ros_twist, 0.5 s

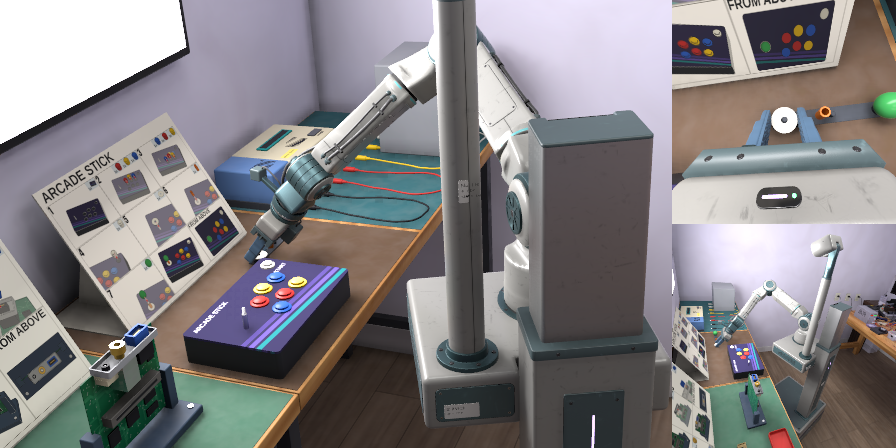R 444 497 22, 29 55 -78, 89 -46 1, 37. Base. Camera -1238 284 867, 90 3 -43, -1 -100 -9

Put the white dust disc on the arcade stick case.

twist: {linear: {x: -0.027, y: 0.001, z: 0.080}, angular: {x: 0.00, y: 0.00, z: 0.02}}
gripper: {position: 0.031}
cmd_vel: {linear: {x: 0.000, y: 0.000}, angular: {z: 0.000}}
